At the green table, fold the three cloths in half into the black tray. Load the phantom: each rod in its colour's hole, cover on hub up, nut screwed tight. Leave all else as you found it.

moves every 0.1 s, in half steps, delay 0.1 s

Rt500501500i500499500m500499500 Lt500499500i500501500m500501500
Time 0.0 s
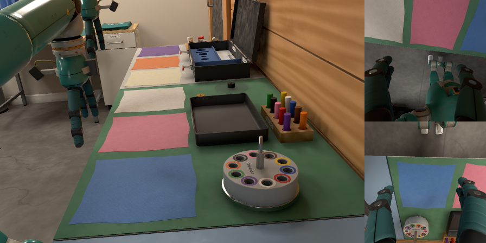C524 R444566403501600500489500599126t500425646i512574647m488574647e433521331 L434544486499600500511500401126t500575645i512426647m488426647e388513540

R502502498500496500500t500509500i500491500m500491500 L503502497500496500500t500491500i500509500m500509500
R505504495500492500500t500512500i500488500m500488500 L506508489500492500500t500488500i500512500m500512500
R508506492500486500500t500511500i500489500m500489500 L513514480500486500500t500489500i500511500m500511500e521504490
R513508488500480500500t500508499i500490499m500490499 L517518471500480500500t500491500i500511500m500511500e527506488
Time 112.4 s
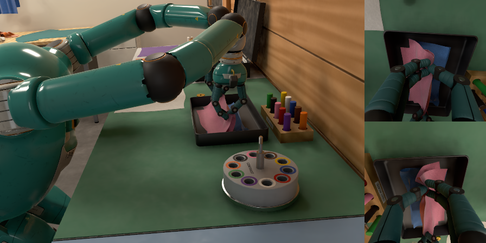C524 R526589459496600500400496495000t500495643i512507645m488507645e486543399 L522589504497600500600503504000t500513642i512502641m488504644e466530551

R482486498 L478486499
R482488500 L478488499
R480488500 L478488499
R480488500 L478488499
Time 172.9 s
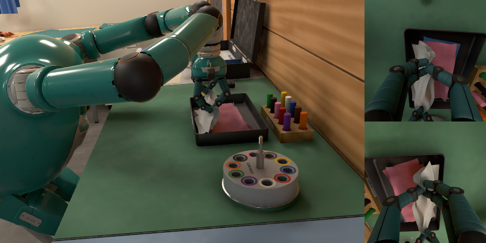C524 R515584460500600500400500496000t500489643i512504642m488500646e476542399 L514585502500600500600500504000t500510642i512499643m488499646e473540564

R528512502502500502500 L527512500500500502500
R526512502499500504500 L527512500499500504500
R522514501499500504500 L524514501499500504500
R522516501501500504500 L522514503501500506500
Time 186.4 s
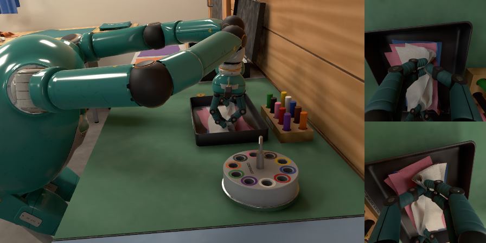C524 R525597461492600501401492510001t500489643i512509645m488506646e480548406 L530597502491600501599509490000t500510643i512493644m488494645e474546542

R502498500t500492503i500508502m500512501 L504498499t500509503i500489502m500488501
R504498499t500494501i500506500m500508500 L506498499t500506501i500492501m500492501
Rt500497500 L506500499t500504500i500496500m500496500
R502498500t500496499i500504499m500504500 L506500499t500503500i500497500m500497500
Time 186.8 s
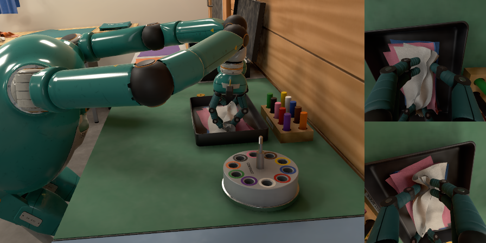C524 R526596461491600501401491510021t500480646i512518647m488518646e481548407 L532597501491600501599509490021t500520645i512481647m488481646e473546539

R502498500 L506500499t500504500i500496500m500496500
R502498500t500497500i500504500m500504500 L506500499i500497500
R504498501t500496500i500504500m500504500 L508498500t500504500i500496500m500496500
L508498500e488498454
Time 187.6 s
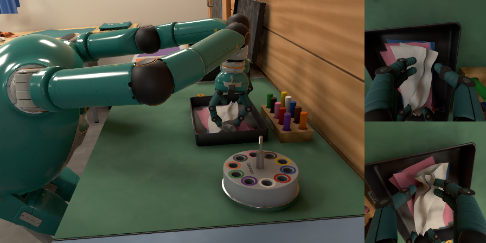C524 R527595461492600501401492508036t500473645i512526646m488526646e481547407 L534596501492600500599508492036t500528645i512474647m488474646e470546528

R504486501500488492500t500498500i500503500m500503500 L510486500499488494500t500502500i500498500m500497500
R504482499500486492500t500498500 L506484501500486492500m500498500
R502482498499488494500 L502484500500488492500i500498500m500498500
R502480500499492494500 L497480505499490494500t500501500
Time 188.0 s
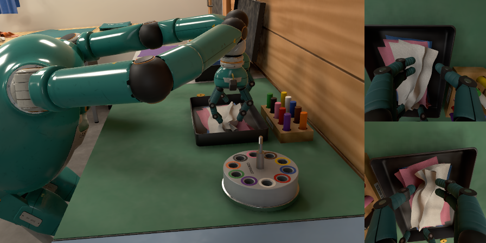C524 R528591461497600500400497499041t500471645i512528646m488528647e480545407 L536592502497600500600503501040t500529646i512472647m488472646e472543538

R500476498501494496500 L491474502499494496500i500499500
R497470495500496498500 L485468503498496498500
R495468497 L481466502
R494470499 L481466502
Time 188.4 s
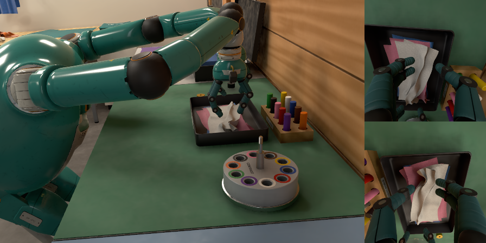C524 R527585460500600500400500496042t500470645i512529646m488529647e480543406 L533586502500600499600500505042t500530646i512471647m488471646e473540546

R494472499 L483470502
R497478497 L487476503
R498486498 L489484502
R498494500 L494492501
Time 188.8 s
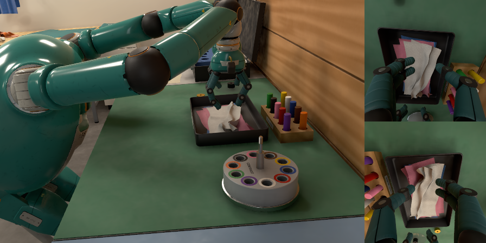C524 R526580460500600500400500496042t500470645i512529646m488529647e479541406 L530580503500600499600500504042t500530646i512471647m488471646e473537549

hold
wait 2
R497506497 L497494503
R491512496500502500500 L492486508
R485520493500506500500 L489478514
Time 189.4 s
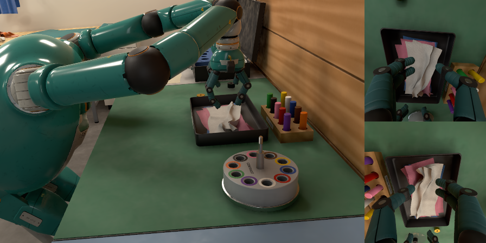C524 R526581460500600500400500496042t500470645i512529646m488529647e479541406 L529580503500600499600501504042t500530646i512471647m488471646e473536550

R481526492500506500500 L486472517
R479532491500506498500 L481468520
R478534489500508498500 L478466524e492474535
R485530493 L478466526e493474533
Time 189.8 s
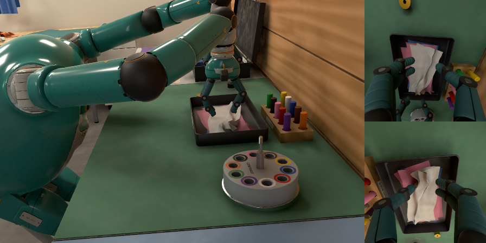C524 R521587458501600500400501501042t500470645i512529646m488529647e477544400 L525573507500600499600500504042t500530646i512471647m488471646e472532558

R493524496 L478466526
R498522500e498500498 L475472529500502500500
R500522500 L473476531500506500500e487472542
R500522502 L472478533500510502500
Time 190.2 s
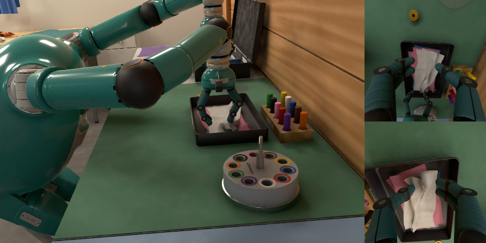C524 R520593457501600500400501503042t500470645i512529646m488529647e476545398 L520566513500600499600500503042t500530646i512471647m488471646e469527567

R500522500 L470480534502512502500
R504518499 L470486534502514500500e482482545
R506514499 L469488536500514500500e477476548
R508508500 L469488536500514502500
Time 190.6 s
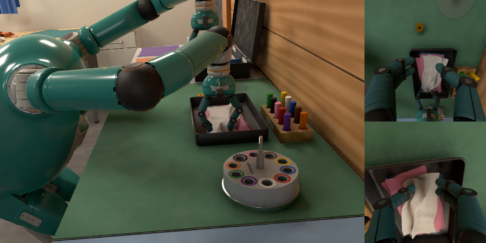C524 R520597457501600500400501502042t500470645i512529646m488529647e476547398 L514562521500600500600500493042t500530646i512471647m488471646e465522577

R510504500 L469490536500514502500
R512502501 L470492534500514500500
R510500500 L469492536500514500500
R510498500 L469490536500514500500
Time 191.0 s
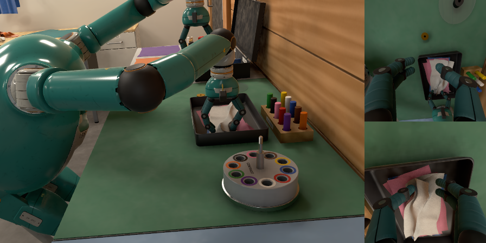C524 R523598457500600500400500502042t500470645i512529646m488529647e477548399 L507560529500600500598500483042t500530646i512471647m488471646e461522587

R513500499 L469490536500512500500
R513500499 L469490536502512502500
R510500500 L469490536502514502500
R510498500 L470490534500514500500
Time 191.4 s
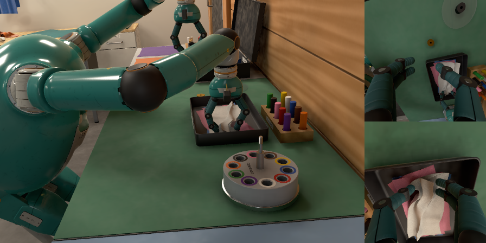C524 R525598457500600500400500502042t500470645i512529646m488529647e478548401 L500557537500600500596500473042t500530646i512471647m488471646e456522596

R510496500 L468492536500514500500e469490536
R512496501 L468492536500514500500e464482535
R510498500 L469490536500514500500e468490532
R510498500 L470490534500512502500e471496530
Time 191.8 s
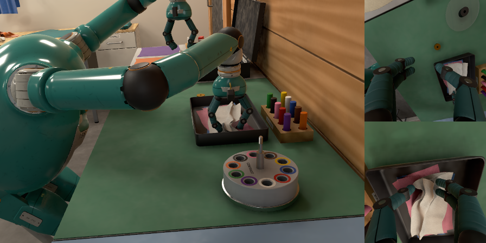C524 R528597457500600500400500502042t500470645i512529646m488529647e479548402 L493555545501600500593499463042t500530646i512471647m488471646e449520604

R513496499 L470490534500512502500
R510494500 L469490536500514500500
R508490500 L469490536502514500500
R506476499 L469490536502514500500
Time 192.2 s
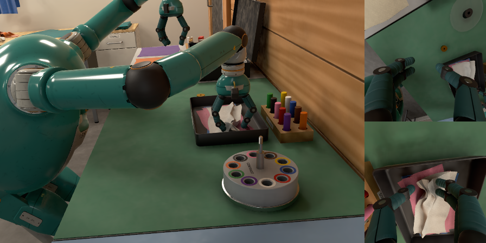C524 R530596457501600500400501502042t500470645i512529646m488529647e479547404 L487553553500600500588500453042t500530646i512471647m488471646e443520610

R506466499 L470490534500514500500
R504460501 L469490536500514500500
R502460500 L469490536500514500500
R502464500 L472492533500512500500
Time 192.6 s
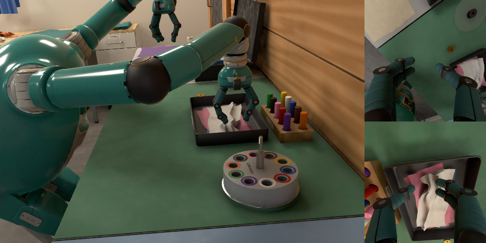C524 R531590457501600500400501502042t500470645i512529646m488529647e480545405 L481551560500600500584500445042t500530646i512471647m488471646e438521615

R502468500 L475494529500510502500
R502476500 L481494522500508502500
R502482500 L486496515502506500500
R500490500 L492498508
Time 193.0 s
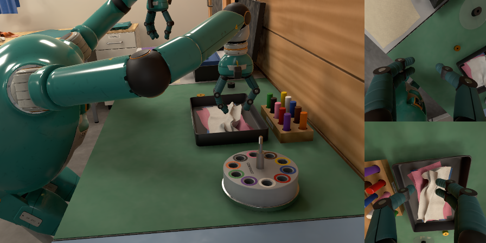C524 R531582457501600500400501503042t500470645i512529646m488529647e480542407 L475549567500600500579500438042t500530646i512471647m488471646e431522620

hold
hold
hold
R496504501t500508500i500492500m500492500
R489508502500500498500t500503500i500498500m500498500
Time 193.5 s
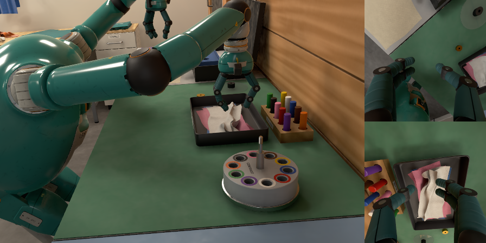C524 R531581457501600500400501503041t500470645i512529646m488529647e480542406 L474549568500600501578500437042t500530646i512471647m488471646e431522620

R481510504499500496500t500513497i500490498m500490498e491498484
R474512505499500496500t500505500i500495500m500495500e490496481
R470514506499500496500
R468516507501500494500t500500501i500497501m500497501
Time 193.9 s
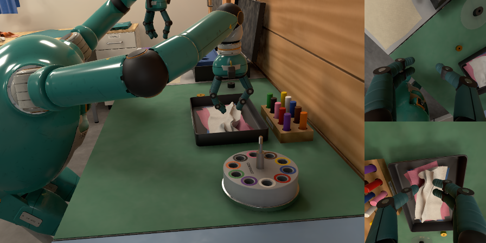C524 R527584458504600499400504502024t500480644i512521646m488521646e478542402 L474549568500600501578500438042t500530646i512471647m488471646e431522620

R468520507501502494500t500510497i500493498m500493498
R472522508499502494500t500501500i500499500m500499500
R481528504499500496500t500507498i500494498m500494498
R489532504t500495502i500502501m500502501
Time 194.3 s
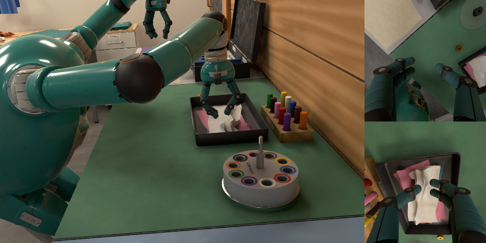C524 R520589460509600499400509503015t500484644i512517646m488517646e476544398 L474549568500600501578500438042t500530646i512471647m488471646e431522620

R494532501
R498530500
R500524500
R500518500
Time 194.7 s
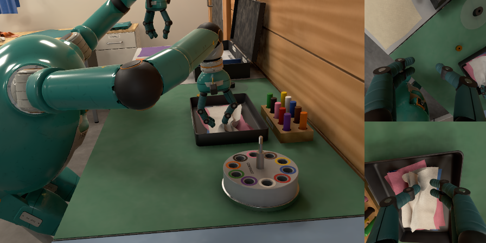C524 R519595460509600499400509503020t500481645i512518646m488518646e476547398 L474549568500600501578500438042t500530646i512471647m488471646e431522620

hold
R500502500
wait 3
R500502500
R500504500
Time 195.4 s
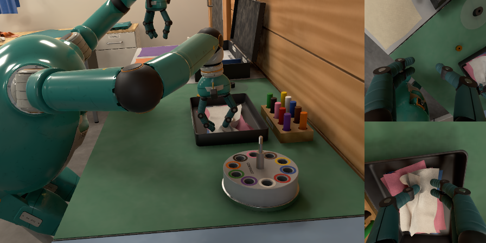C524 R519597460509600499400509503021t500480645i512518646m488518646e476547397 L474549568500600501578500438042t500530646i512471647m488471646e431522620

R500506500
R500506500
R500504500
R500504500
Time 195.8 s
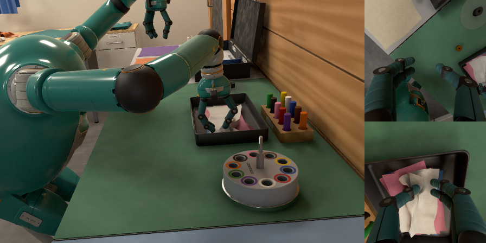C524 R519598460509600499400509503021t500480645i512518646m488518646e476548397 L474549568500600501578500438042t500530646i512471647m488471646e431522620

R500506500
R500506500
R500504500
R500504500
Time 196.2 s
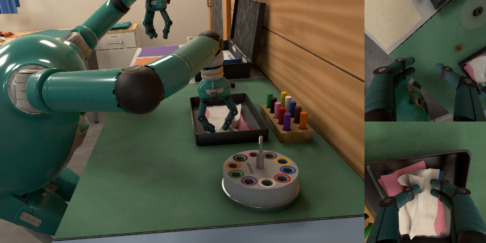C524 R519599460509600499400509503021t500480645i512518646m488518646e476548397 L474549568500600501578500438042t500530646i512471647m488471646e431522620

R500506500
hold
R500504500
R500506500
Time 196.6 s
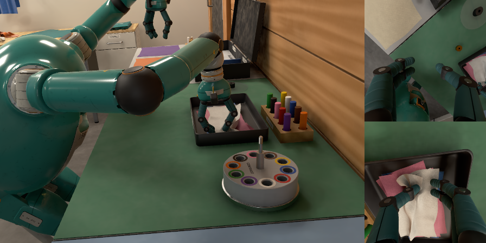C524 R519600460509600499400509503021t500480645i512518646m488518646e476549397 L474549568500600501578500438042t500530646i512471647m488471646e431522620

R500506500
R500500500
Rm500501501
Ri500501501
Rm500501501
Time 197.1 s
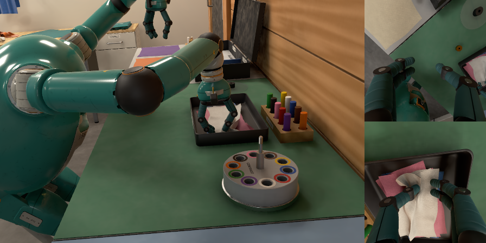C524 R519600460509600499400509503021t500480645i512518647m488518647e476549397 L474549568500600501578500438042t500530646i512471647m488471646e431522620

Rm500502501
hold
R500498500i500501500
R500494500
R502494498m500502500
R508496500m500500499
R510500500
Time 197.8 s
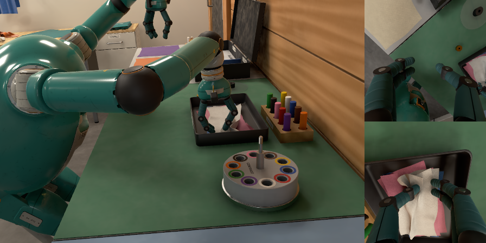C524 R520599460509600499400509503022t500480645i512519647m488519647e476548398 L474549568500600501578500438042t500530646i512471647m488471646e431522620

R508502500
R506504499
R504506501
R500506500
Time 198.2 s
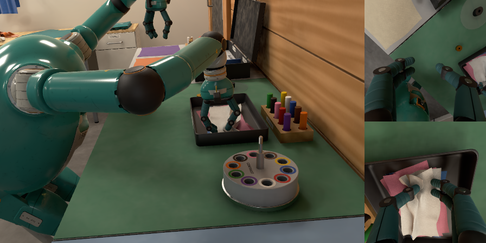C524 R521600460509600499400509503022t500480645i512519647m488519646e476549398 L474549568500600501578500438042t500530646i512471647m488471646e431522620

hold
Rt500498500i500502500m500502500
R504502501
R506500499t500495500i500505500m500505501
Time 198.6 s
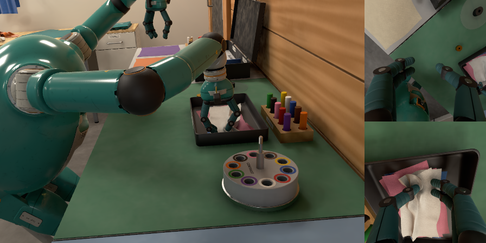C524 R521600460509600499400509503023t500479645i512519646m488519646e476549398 L474549568500600501578500438042t500530646i512471647m488471646e431522620

R504500499t500495500i500505500m500505501
R504500501t500494500i500507500m500507501
R506502501t500497500
R506502499t500497500i500507500m500508500
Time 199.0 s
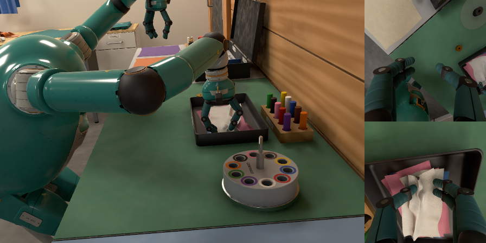C524 R523600460509600499400509503034t500474645i512525646m488525647e477549399 L474549568500600501578500438042t500530646i512471647m488471646e431522620

R504500499
R504500499t500497500i500507500m500508500
hold
R504502501t500496500i500506500m500507500
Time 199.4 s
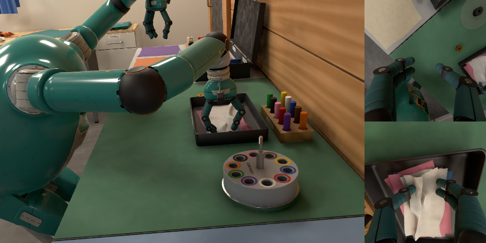C524 R523600460508600499400509503043t500471645i512531646m488531646e477549399 L474549568500600501578500438042t500530646i512471647m488471646e431522620

R504502501
R504500499t500496500i500505500m500506500
R504500499
R504500501t500496500i500505500m500506500
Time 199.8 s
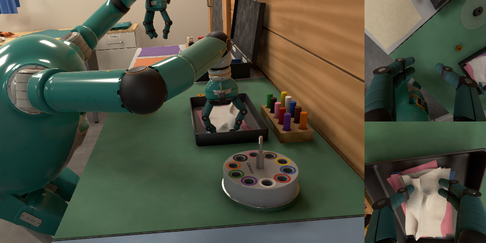C524 R524600459508600499400508503050t500468645i512535646m488535646e477549399 L474549568500600501578500438042t500530646i512471647m488471646e431522620

R506500501
Rt500495500i500505500m500505500
R504502499
R504502499t500494500i500504500m500505500
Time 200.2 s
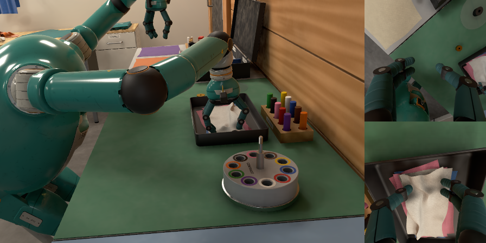C524 R525600460509600499400509503059t500464645i512540646m488540646e478549400 L474549568500600501578500438042t500530646i512471647m488471646e431522620

R506500499t500494500
Ri500502501m500502500
Rt500499500m500502500
Rt500507499i500495500m500495500
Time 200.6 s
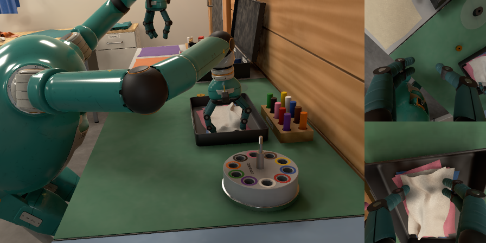C524 R526600459508600499400508503067t500459645i512543647m488543646e478549400 L474549568500600501578500438042t500530646i512471647m488471646e431522620

Rt500515498i500489499m500489500
Rt500522496i500483498m500483499
Ri500485498m500485498
Rt500511498i500489499m500489499
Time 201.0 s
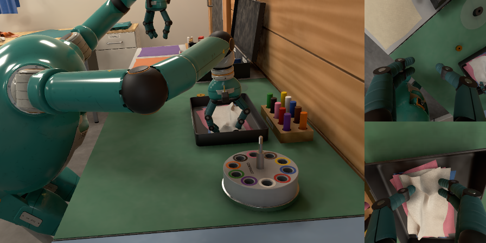C524 R526600459509600499400509503039t500475643i512531646m488531646e478549400 L474549568500600501578500438042t500530646i512471647m488471646e431522620

Rt500505501i500493500m500493500
Rt500501502i500497501m500497501
Rt500499502
Rt500500501i500499500m500499500
Rt500499501i500499500m500499500
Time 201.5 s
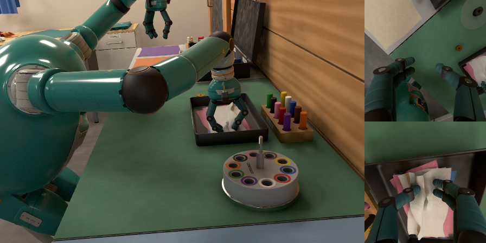C524 R526600459509600499400509503025t500481644i512523646m488523646e478549400 L474549568500600501578500438042t500530646i512471647m488471646e431522620

R500488500t500494502i500504501m500504501
R500476500t500484502i500512501m500512501
R500468500t500478501i500518501m500517501
R502466500t500482500m500515500
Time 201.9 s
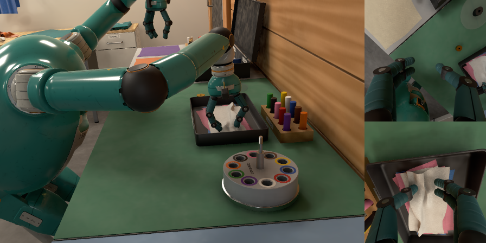C524 R526596459509600499400509503039t500473646i512528646m488529647e478548401 L474549568500600501578500438042t500530646i512471647m488471646e431522620

R500462500
R500462502
R500464500t500498500
R500468500
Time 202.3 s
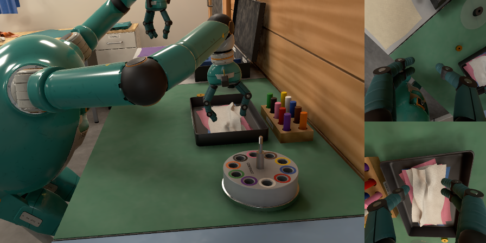C524 R526588460509600499400509503065t500459645i512540647m488541646e478545402 L474549568500600501578500438042t500530646i512471647m488471646e431522620

R500482500
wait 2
R500500498
B500500501
R499500496 B500500502
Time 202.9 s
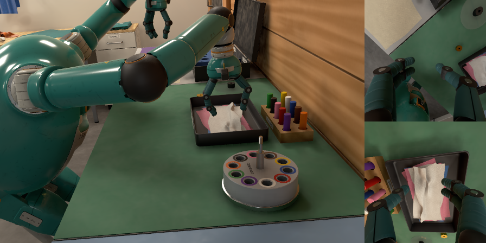C524 R526585459509600499400509503066t500458645i512540647m488541646e478544402 L474549568500600501578500438042t500530646i512471647m488471646e431522620

R498500491500502500500 B500500504
R499500487 B500500505
R497500485500502500500 B500500506
R496500483500504500500e491494486 B500500508
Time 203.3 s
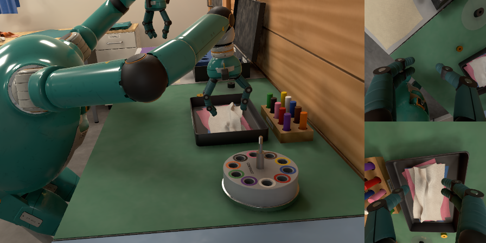C524 R526585459509600499400509503066t500458645i512540647m488541646e478544402 L473549569500600501579500439042t500530646i512471647m488471646e429522621

R496500481500504500500e487490483 B500501510
R495500478500504500500e489496483 B499501511
R495500474500504500500e488504479 B499500512
R494498470500506500500e485498476 B500500513
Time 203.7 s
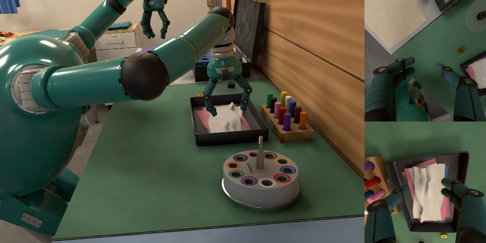C524 R526585460509600499400509503066t500458645i512540647m488541646e478543402 L471549572500600501581500441042t500530646i512471647m488471646e426523623

R493502468500506500500 B500501515
R493502466500506500500 B500501516
R491498465500506500500 B500501517
R492500461500508500500 B499500518
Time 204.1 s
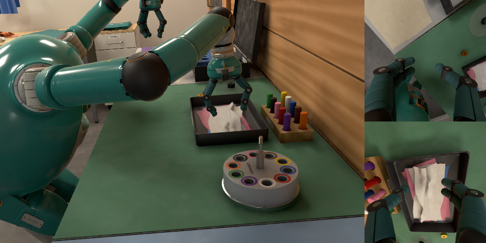C524 R526585460509600500400509503066t500458645i512540647m488541646e479542401 L467549577500600500583500445042t500530646i512471647m488471646e418522626

R493500459500508500500 B499500519
R491500457500508500500 B499501520
R491500455500508502500 B500501521
R490500455500508502500 B500501521
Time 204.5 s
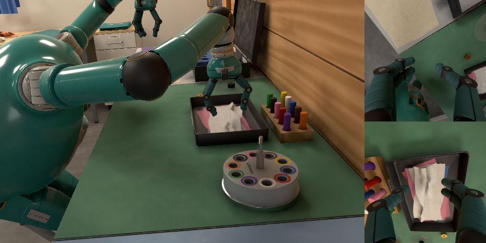C524 R526585460509600500400509503066t500458645i512540647m488541646e480542400 L462549582500600501587500450042t500530646i512471647m488471646e410522628

R490500453500508500500 B500501522
R490500451500510500500 B499501523
R490498453500510500500 B499500523
R488498450500510500500 B499500523
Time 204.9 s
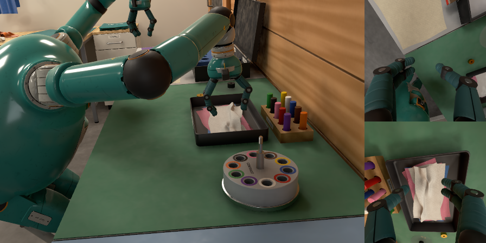C524 R526585460508600500400508503066t500458645i512540647m488541646e480541400 L455549589500600500590500456042t500530646i512471647m488471646e400522631

R489502448500508500500 B500501524
R491502449500508500500 B500501525
R490498451498510500500 B499501524
R489498448498510500500 B499501524
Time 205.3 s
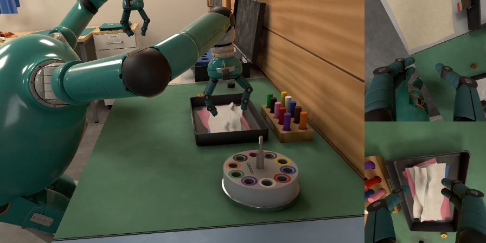C524 R527585460509600500400509502066t500458645i512540647m488541646e480539400 L448549595500600500593500463042t500530646i512471647m488471646e390522632

R487500448500510500500 B499501524
R488500450500510500500 B499501524
R490500451500508500500 B500501524
R490500451500508500500 B500501523
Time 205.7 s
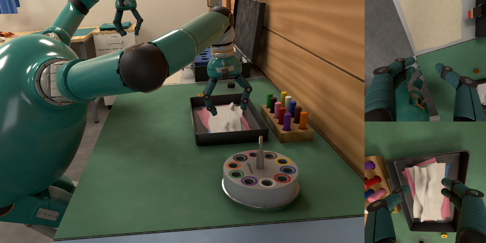C524 R526585460509600499400509503066t500458645i512540647m488541646e478537401 L440549600500600500595500470042t500530646i512471647m488471646e379522633

R490500451500510502500 B499500523
R490500453500510502500 B499500522
R490500453500508500500 B500501522
R491500455500508500500 B500501521
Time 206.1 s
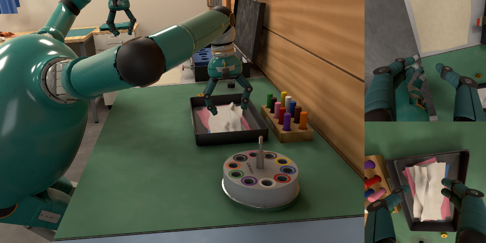C524 R526585460508600500400508503066t500458645i512540647m488541646e477534402 L432549604500600501597500477042t500530646i512471647m488471646e369522634

R493500459500508500500 B499501520
R493500459500508500500e470494479 B499501519
R490500461500506500500e472498479 B500501519
R492500463500506500500 B500500518
